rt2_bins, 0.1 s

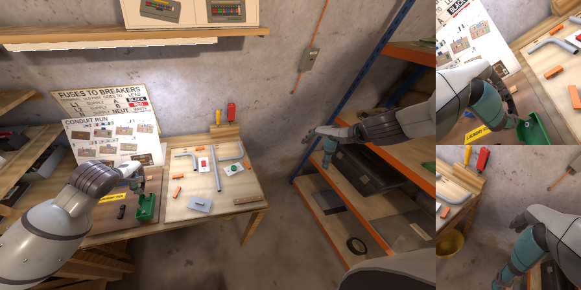R 500 -481 1064, 0 0 -100, 100 0 0, 119, tips 21 -14 152, 30 130 154, 6 130 155. L 514 278 956, -1 0 -100, -100 -8 1, 32, tips 21 -21 153, 22 -92 154, 9 -56 78. Base. Head -8 45. Camera 140 -11 1526, 70 -10 -71, -14 -99 0

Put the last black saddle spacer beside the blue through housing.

0 128 128 128 128 128 128 0 128 128 128 128 128 128 128 128 128 133 146 128 128 128 127 218 128 128 128 128 128 128 128 128 128 128 128 128 128 128
